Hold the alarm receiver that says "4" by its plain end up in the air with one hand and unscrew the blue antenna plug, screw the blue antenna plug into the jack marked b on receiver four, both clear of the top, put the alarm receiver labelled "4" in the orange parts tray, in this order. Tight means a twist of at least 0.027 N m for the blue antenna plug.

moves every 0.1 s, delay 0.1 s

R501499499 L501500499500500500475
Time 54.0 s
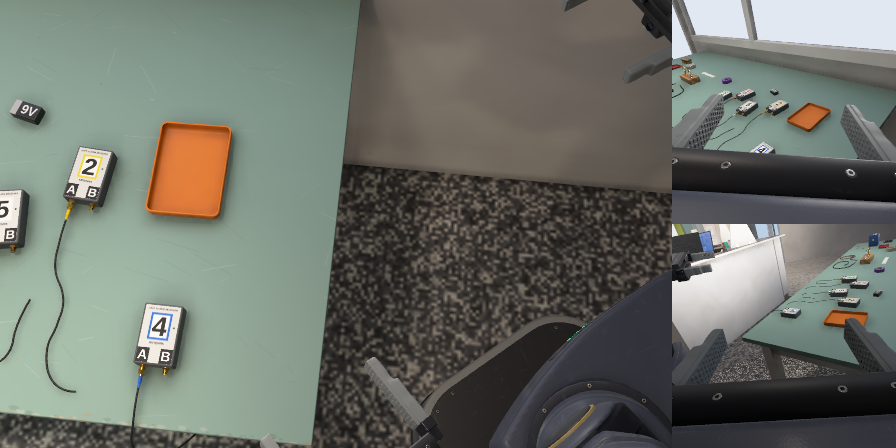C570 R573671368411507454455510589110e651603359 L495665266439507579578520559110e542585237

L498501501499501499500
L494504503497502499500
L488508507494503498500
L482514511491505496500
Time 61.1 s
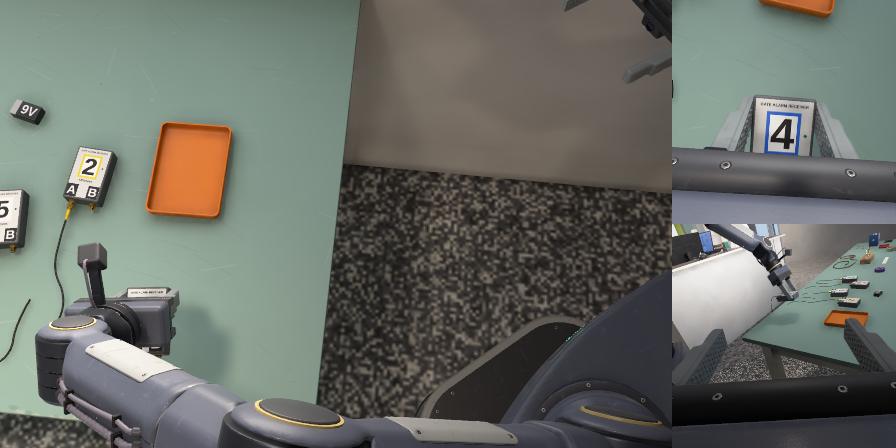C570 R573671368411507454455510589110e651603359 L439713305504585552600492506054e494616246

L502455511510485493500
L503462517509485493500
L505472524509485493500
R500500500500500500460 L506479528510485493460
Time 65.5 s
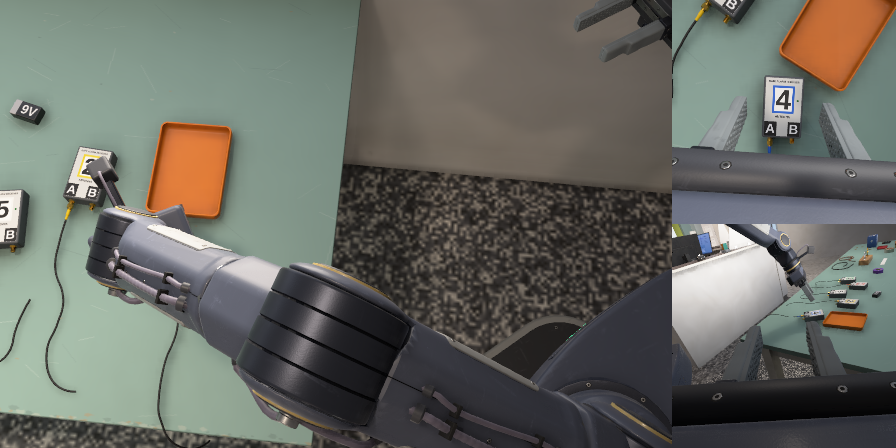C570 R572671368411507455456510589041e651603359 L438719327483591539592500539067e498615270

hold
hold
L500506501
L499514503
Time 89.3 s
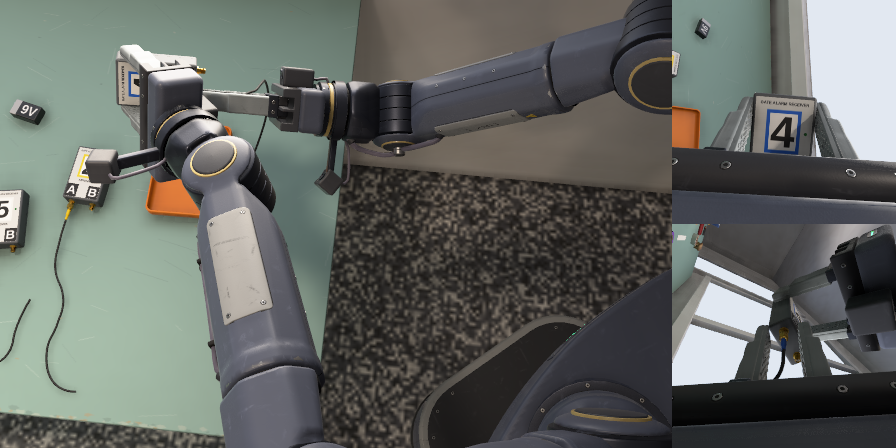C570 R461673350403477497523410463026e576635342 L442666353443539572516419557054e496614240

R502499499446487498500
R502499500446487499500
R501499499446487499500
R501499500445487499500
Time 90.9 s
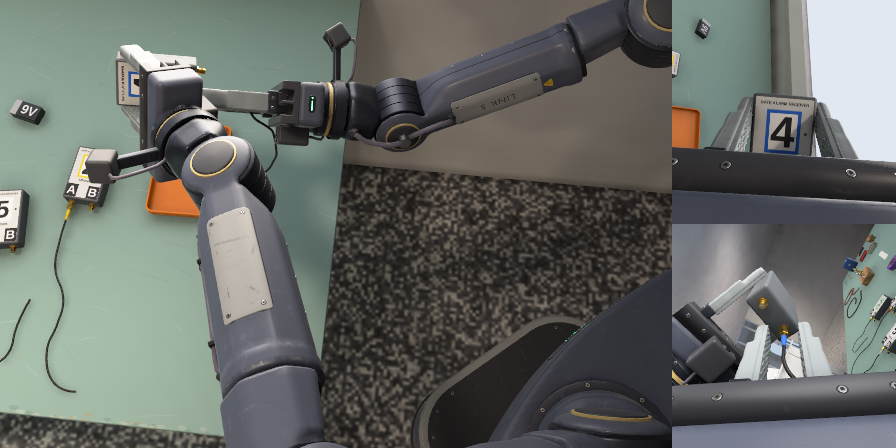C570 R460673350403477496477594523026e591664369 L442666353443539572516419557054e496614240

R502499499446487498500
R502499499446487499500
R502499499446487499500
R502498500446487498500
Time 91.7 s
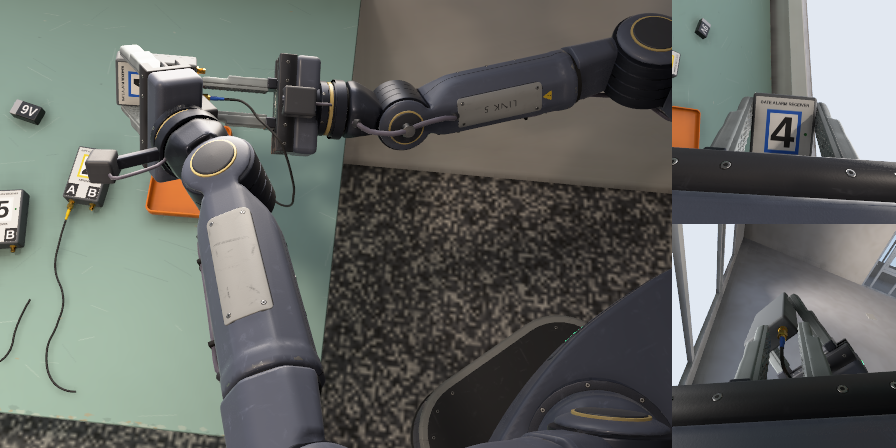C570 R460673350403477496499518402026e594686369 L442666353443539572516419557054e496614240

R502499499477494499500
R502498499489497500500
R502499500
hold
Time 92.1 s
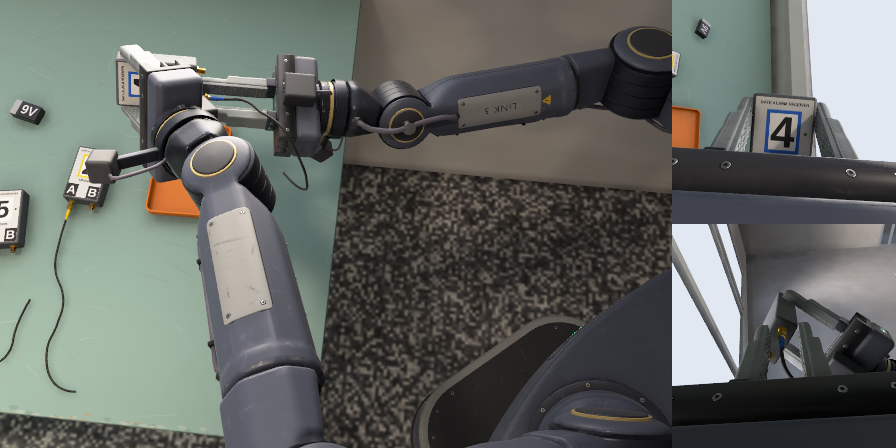C570 R460673350403477496505496400026e595689368 L442666353443539572516419557054e496614240

R502499500500501500475
hold
hold
hold
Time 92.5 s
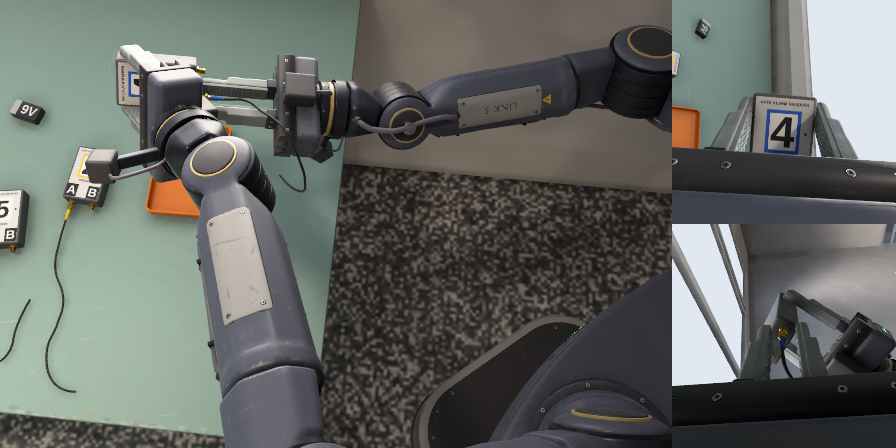C570 R461673350403477497504496400008e595688368 L442666352443539572516419557054e496614240

hold
hold
hold
hold
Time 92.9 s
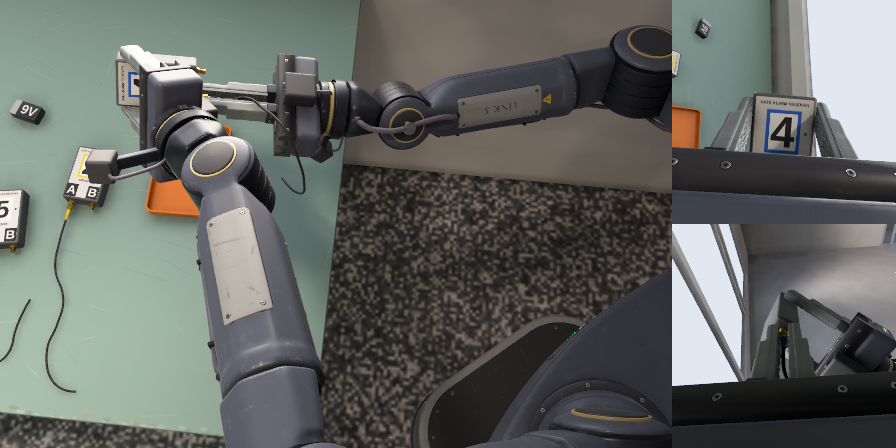C570 R460673350403477497504496400008e595688368 L442666352443539572516419557054e496614240

hold
R502498498523505501500
R502499498545510502500
R502498498556512502500
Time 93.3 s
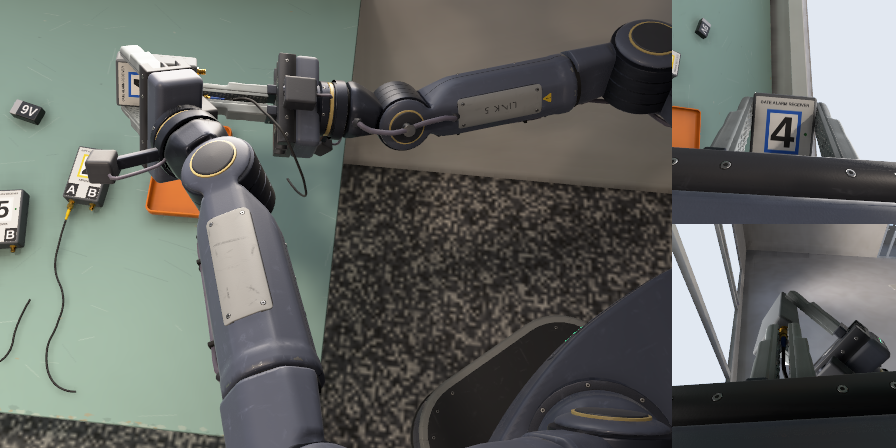C570 R461673350403477497497528404008e594683370 L442666352443540572516419557054e496614240

R501499499555512501500
R501498499556513501500
R502499499556513502500
R502499499555513502500
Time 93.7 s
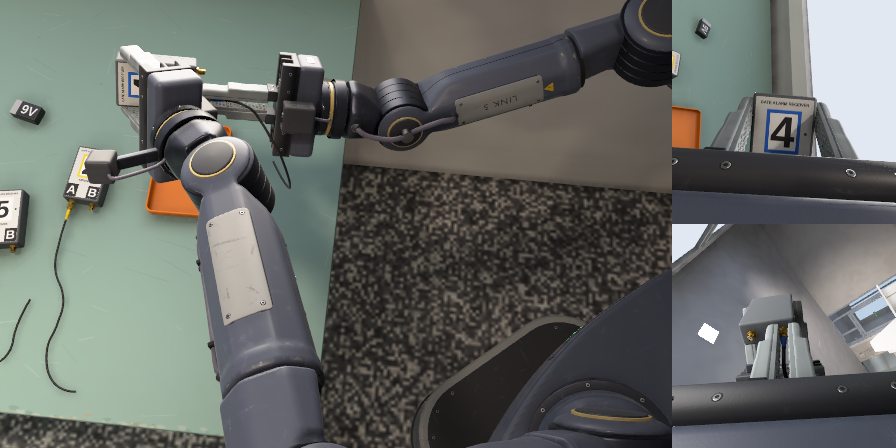C570 R461673350403477496481588457008e593670370 L442666352443540572516419557054e496614240

R501499498554513502500
R501499498556513502500
R501499499555513501500
R502499499555513501500
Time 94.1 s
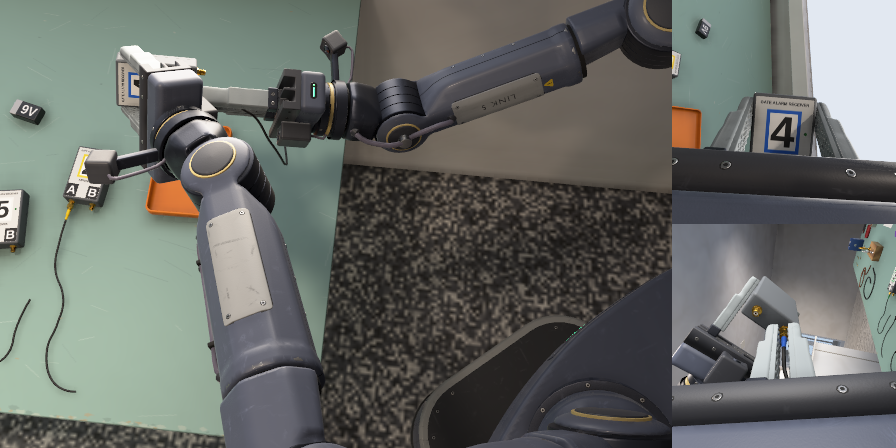C570 R461673350403477496477590537008e590659368 L442666352443540572516419557054e496614240

R502499499554513501500
R501499498555513502500
R501499498555512502500
R501499499555512501500
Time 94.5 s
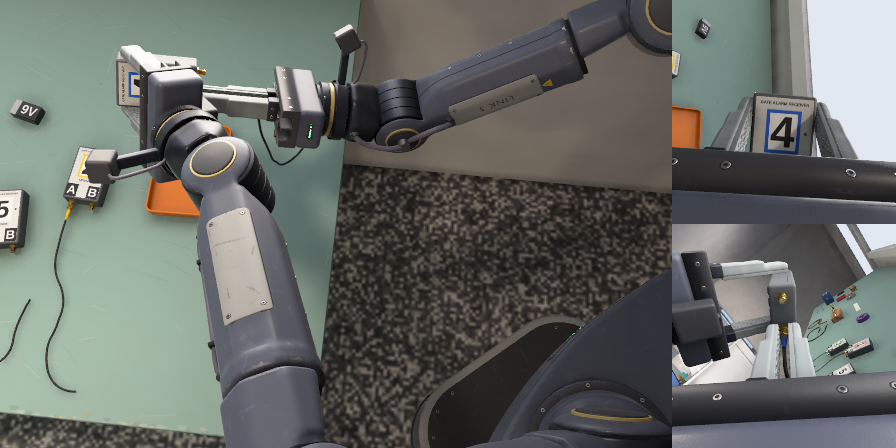C570 R461673350403476496488533594008e587650363 L442666352443540572516419557054e496614240

R501499499555513501500e491480483
R502499499555513502500
R501499499554513502500
R501499499555513501500
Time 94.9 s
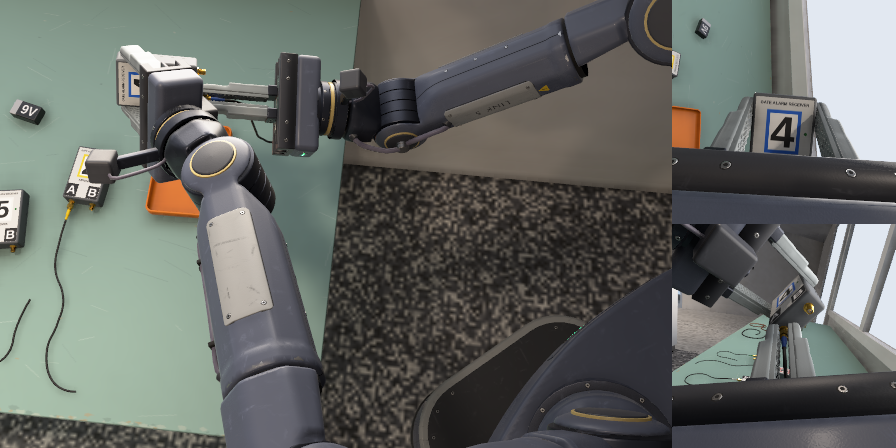C570 R461673350403477496507455589008e583642356 L442666352443539572516419557054e496614240

R501500499555513501500
R502500499556513501500
R502499499555513502500e488489476
R501499499554513502500
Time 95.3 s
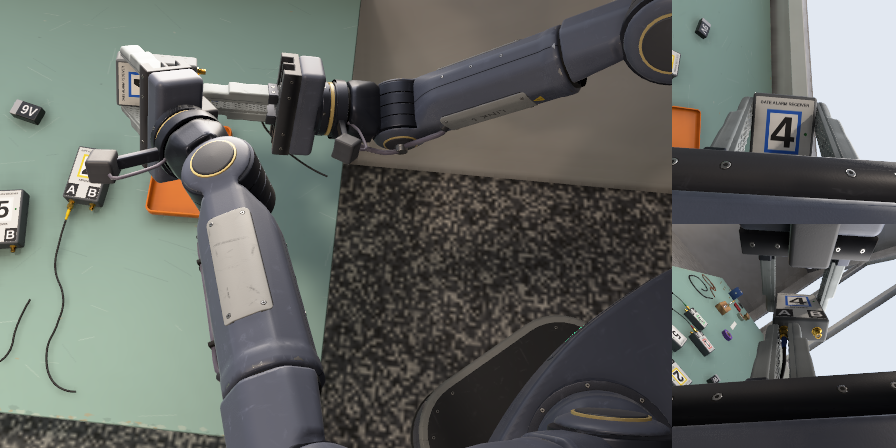C570 R461673350403477496522406525008e579637347 L442666353443540572516419557054e496614240

R501499499554513501500
R501500499555513501500
R502499499556513501500
R501499499556513502500e492499481
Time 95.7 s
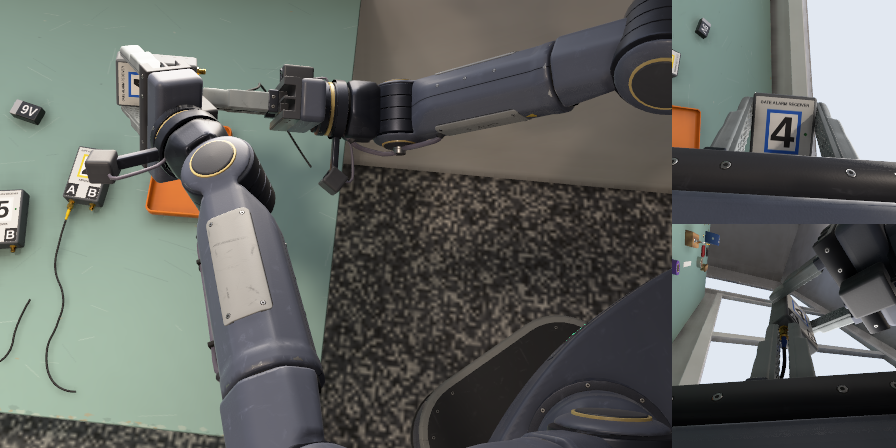C570 R461673350403477496521419446008e575634337 L442666352443540572516419557054e496614240

R501499499555513502500e493501486
R501500499554513502500
R502499499554513501500
R502499499546511501500
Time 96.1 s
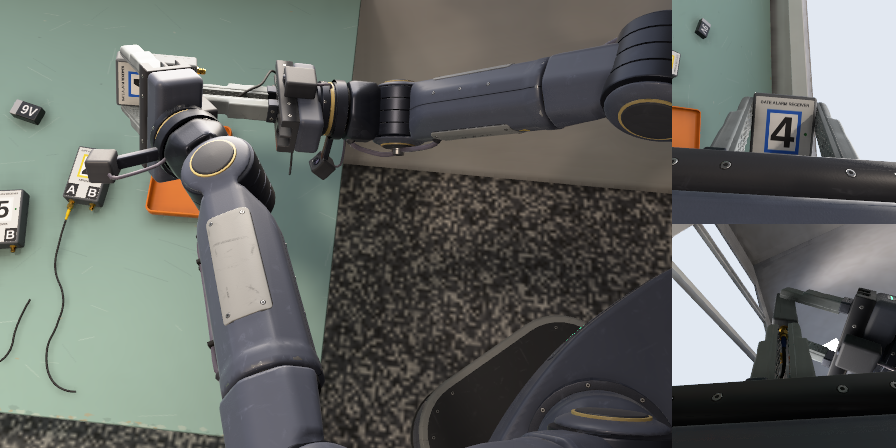C570 R461673350403477496508484402008e572634330 L442666352443540572516419557054e496614240

R501499499535508501500
R501499499519504501500
R502499499506502500500
hold
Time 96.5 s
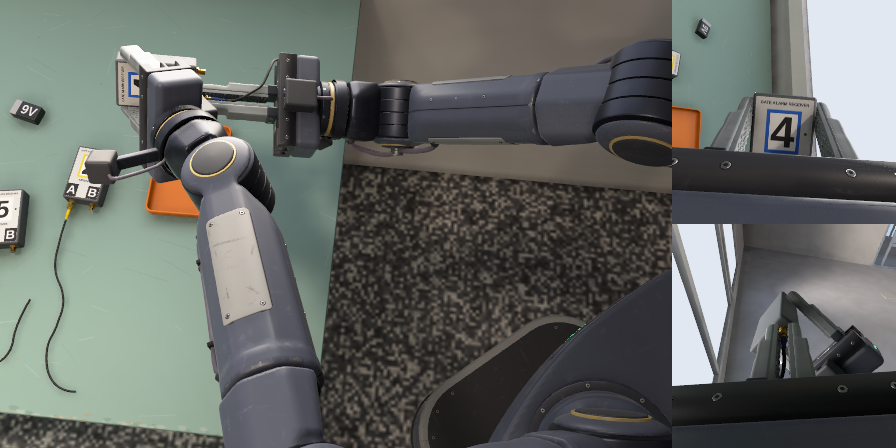C570 R461673350403477496500517401008e570634325 L442666352443540572516419557054e496614240

R501499499500500500500
hold
hold
hold
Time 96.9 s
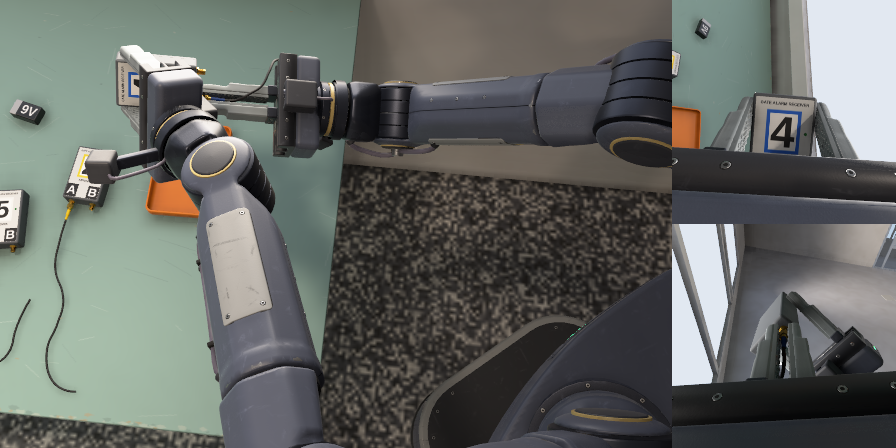C570 R461673350403477496500517401008e570634325 L442666352443540572516419557054e496614240

R503499499
R505499499
R506500499
R505500499
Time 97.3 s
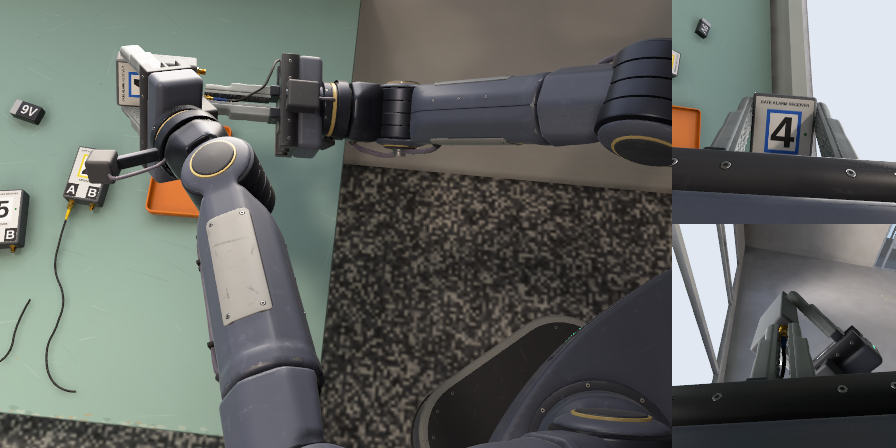C570 R462673350403477496500517401008e570633325 L442666353443539572516419557054e496614240

hold
hold
hold
R504496503
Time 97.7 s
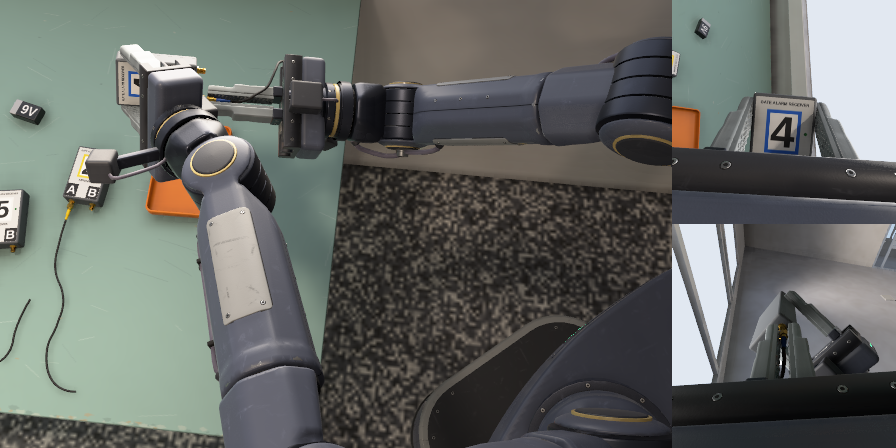C570 R462673350403477496500517401008e570633325 L442666353443539572516419557054e496614240

R506492506
R507487509
R505484511
R503486510
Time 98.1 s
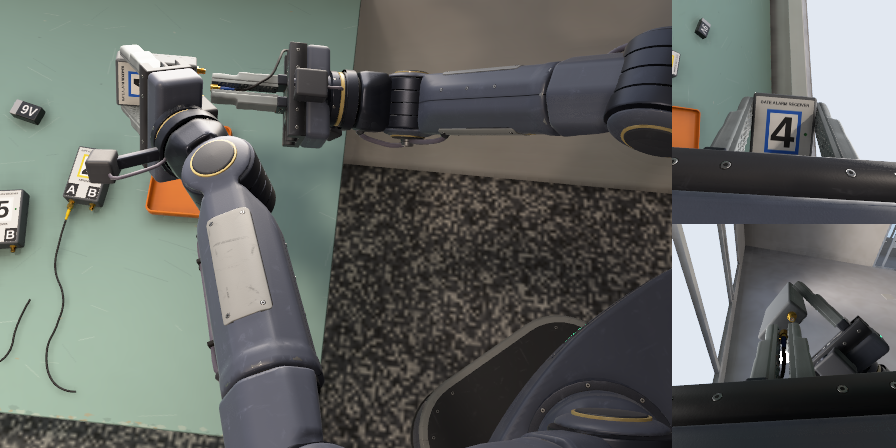C570 R464669353403477496500517401008e572630327 L442666353443539572516419557054e496614240

R502490507
R500494503
R499497500
R500499499
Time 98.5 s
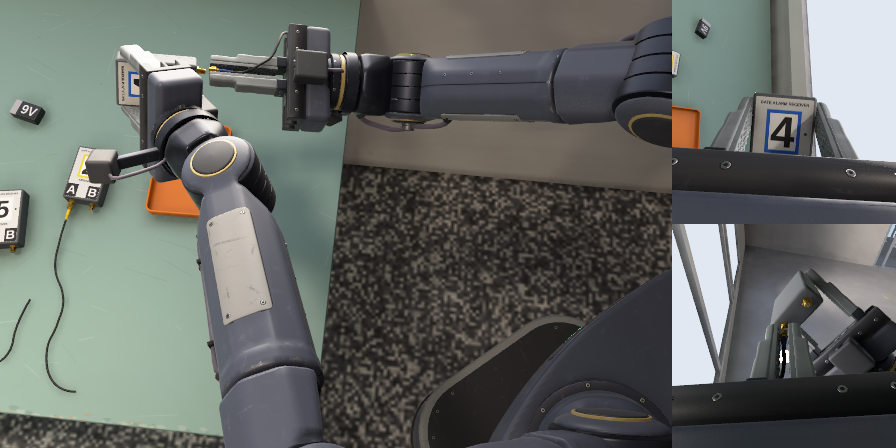C570 R463667355403477496500517401008e573629328 L442666353443539572516419557054e496614240

hold
hold
hold
R501499499
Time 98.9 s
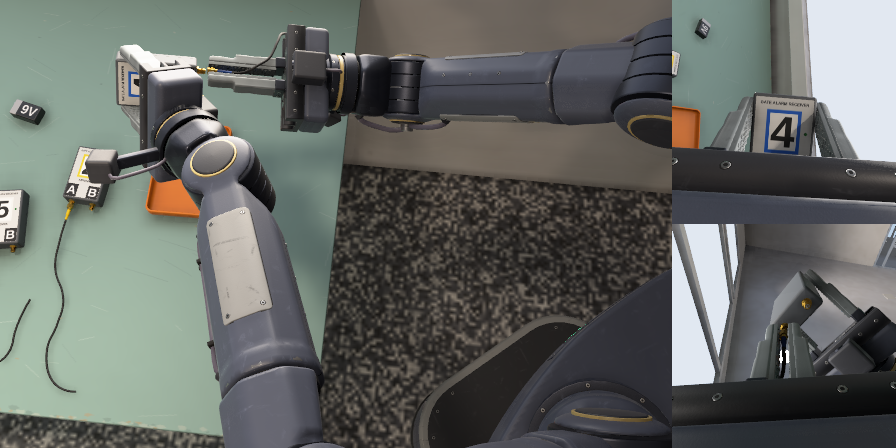C570 R463667355403477496500517401008e573629328 L442666353443539572516419557054e496614240

R500499499
R499498499
R498498500
R498498500
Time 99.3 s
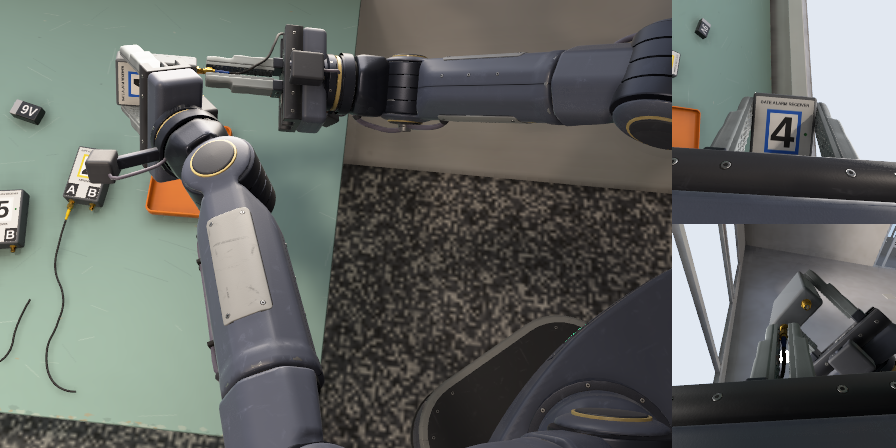C570 R462666355403477496500517401008e573630327 L442666353443539572516419557054e496614240

R499498500
hold
hold
R501499500478495500500
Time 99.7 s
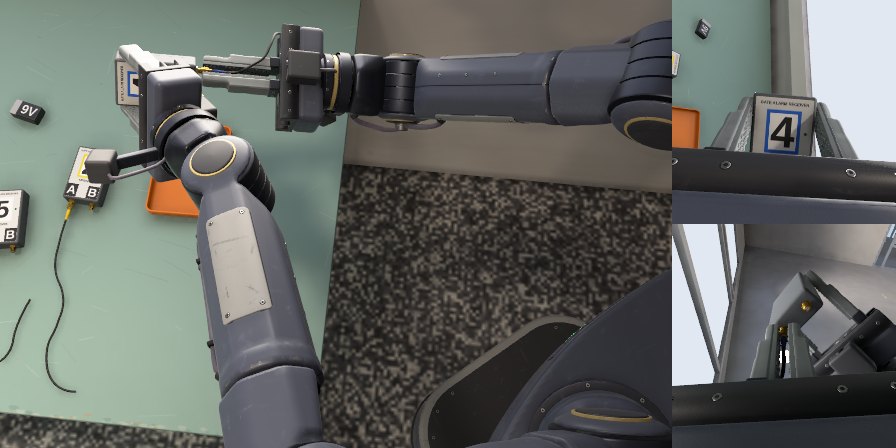C570 R462666355403477496500517401008e573630328 L442666353443539572515419556054e496614240

R501499500455490499500
R501498500446487498500e508501521
R501498500445487498500
R501498499444487499500
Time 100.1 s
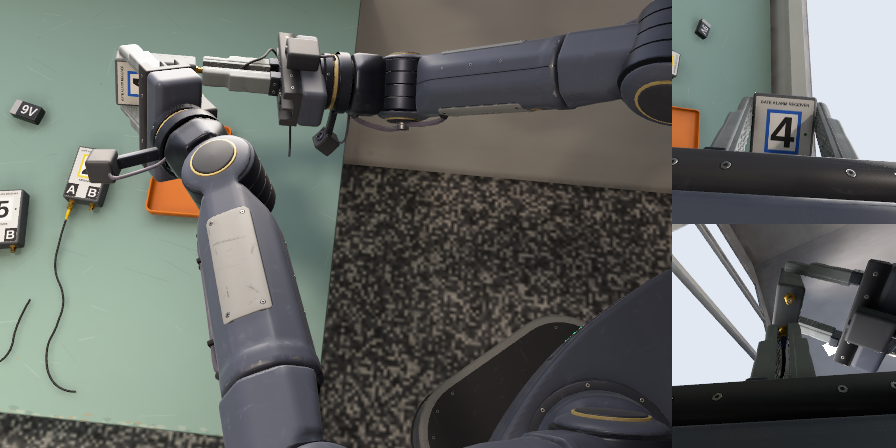C570 R462666355403478496515449415008e576630336 L442666353443539572515419556054e496614240

R501498499443487499500
R501498500444487499500
R501498500445487499500
R501499500445487499500
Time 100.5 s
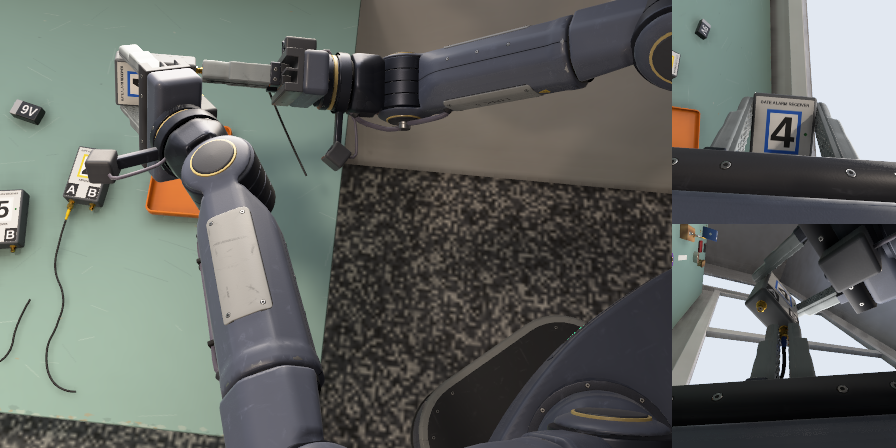C570 R462666355403477496523404483008e581632346 L442666353443539572515419556054e496614240

R501499499444487499500
R501499499444487498500
R501499499445487498500e507511516
R501499499444487499500
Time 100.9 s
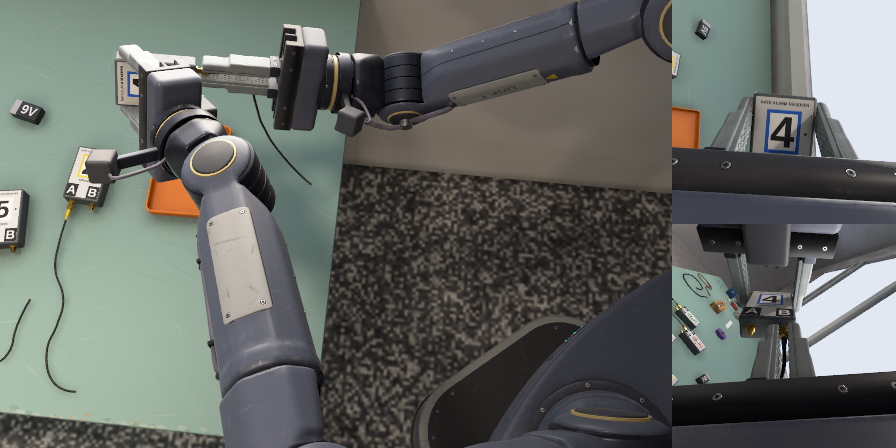C570 R462666355403478496515423563008e585636354 L442666353443539572515419557054e496614240

R501499499445487499500
R501499500445487499500
R501498500445487499500
R501498500445487499500
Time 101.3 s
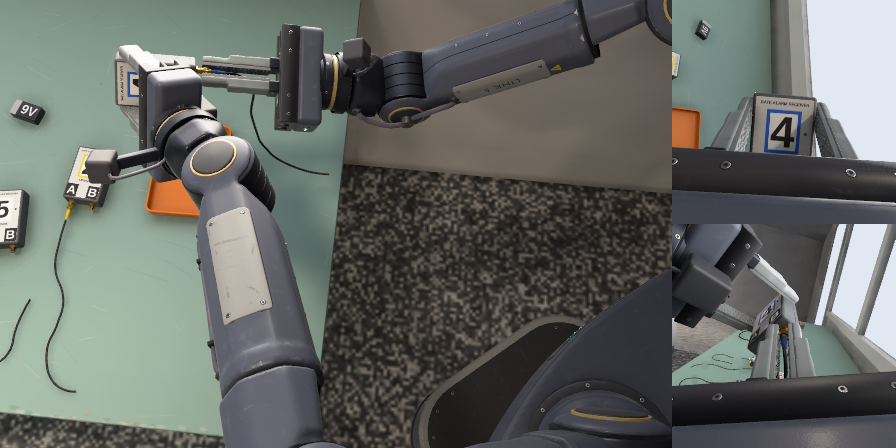C570 R462666355403477496497493600008e588643362 L442666353443539572516419557054e496614240

R501498499445488499500
R501499499445487498500
R501499499444487498500
R501499500445487499500
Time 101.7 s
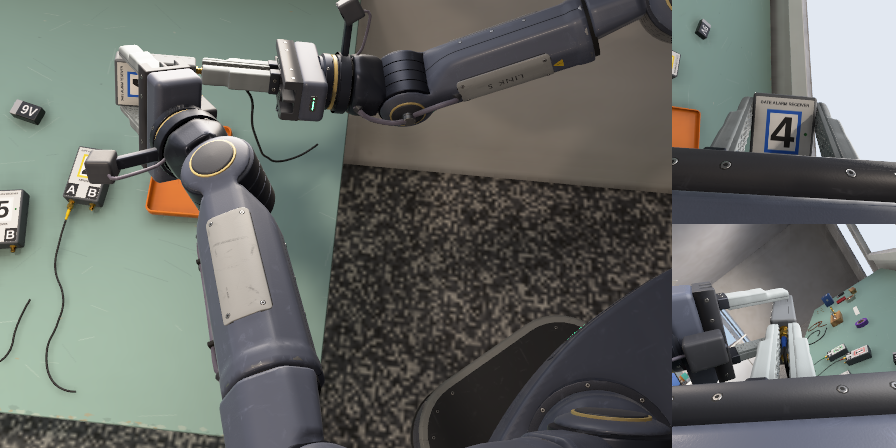C570 R462666355403477496481568571008e592651368 L442666352443539572515419557054e496614240

R501499499446488499500
R501499499444487498500
R501498499445487498500
R501498499446487499500e503526504
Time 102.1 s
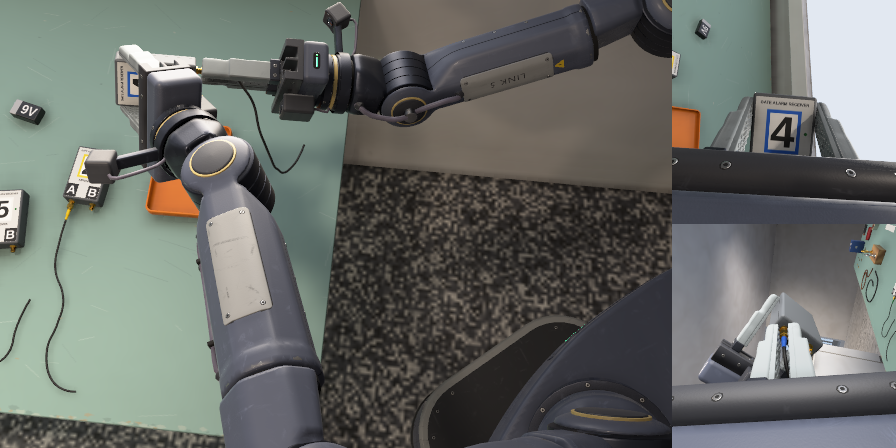C570 R462666355403478496478597497008e594662371 L442666352443539572516419557054e496614240

R501498499445487499500
R501498499445487499500
R501498499444487499500
R501498499445487498500
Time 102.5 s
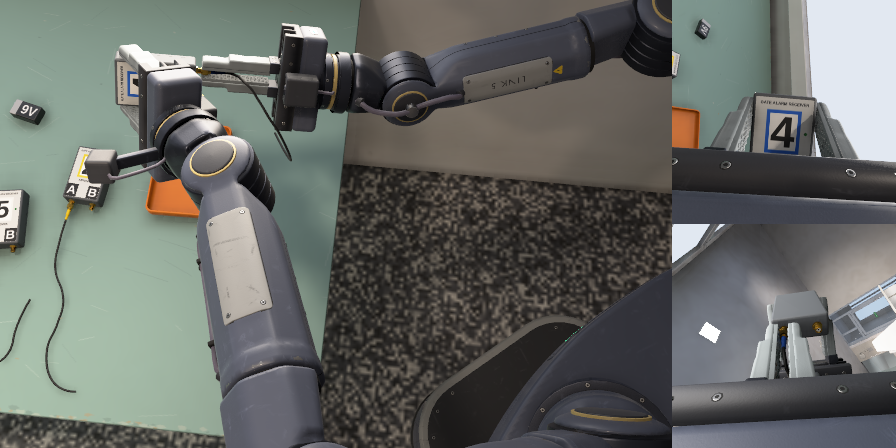C570 R462666355403477496488564424008e596674372 L442666353443539572516419556054e496614240

R501498499446488498500
R501498499454490499500
R502499499464492500500
R503499499481495500500
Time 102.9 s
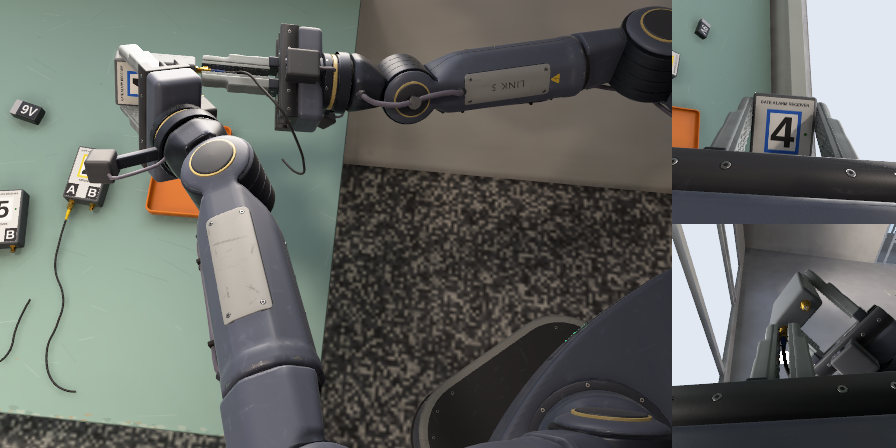C570 R462666355403477496503503400008e596686370 L442666353443539572516419556054e496614240

R504499500
R504499499
hold
hold
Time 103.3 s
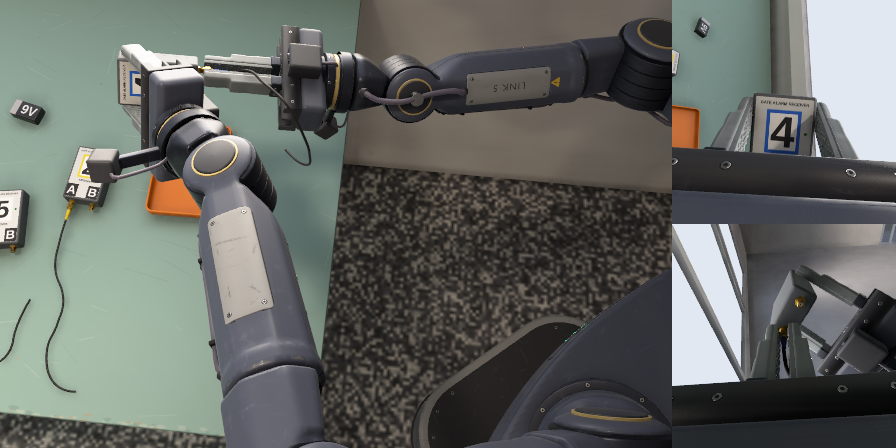C570 R462667355403477496505496400008e597687370 L442666353443539572516419556054e496614240

hold
R503499500500500500518
hold
hold
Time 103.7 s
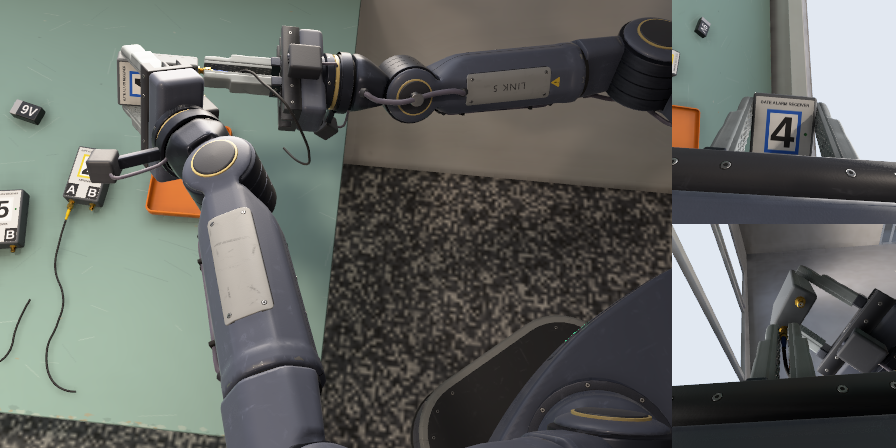C570 R462667355403477496505496400013e597687370 L442666353443539572516419557054e496614240

hold
hold
hold
R501498499505502501500
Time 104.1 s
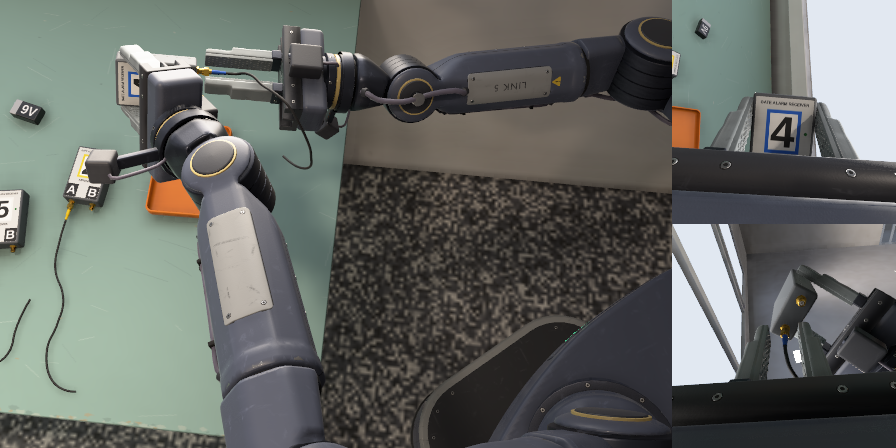C570 R462667355403477496505496400026e597687370 L442666352443539572516419557054e496614240

R501498499524506501500
R502498499544510501500
R502498499554512502500
R501499499554513502500
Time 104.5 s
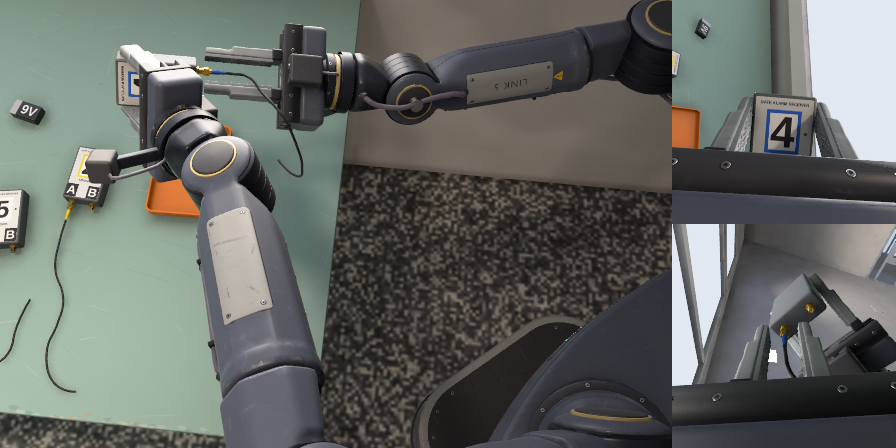C570 R462666355403477496492548413026e597677373 L442666353443539572516419557054e496614240

R501499500553513502500
R502499499555513502500
R502499500553513502500
R501498499555513502500
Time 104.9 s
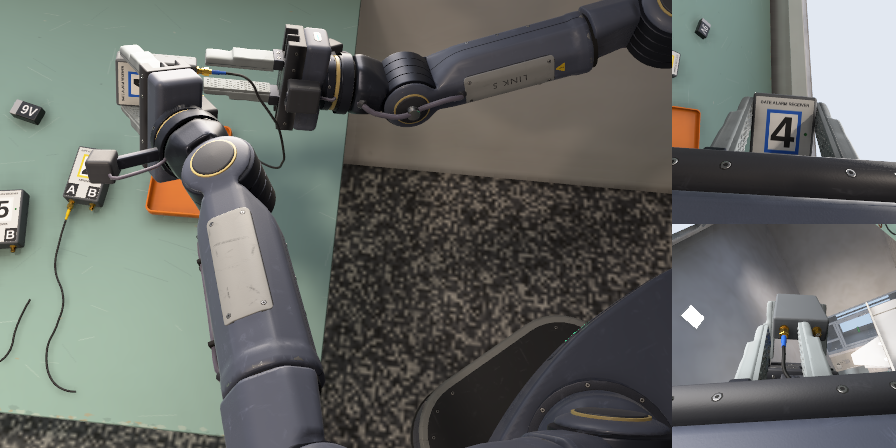C570 R462667355403477496478595476026e595664372 L442666353443539572516419557054e496614240

R501499500554513501500
R501499500554513501500
R502499499554513502500
R501498499554513502500
